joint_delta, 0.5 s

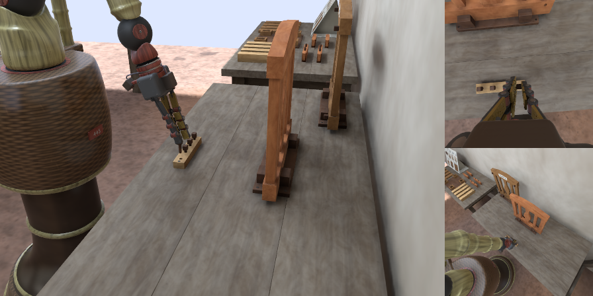R joints -1 -10 70 103 -54 -3 49, 465 17 93, 33 4 -94, 11 -99 -1, 12. Torso joints 208. Base. Camera 942 -796 553, -35 81 -47, 92 39 -2

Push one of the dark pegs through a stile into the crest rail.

R479492441519673595632488 B500500500
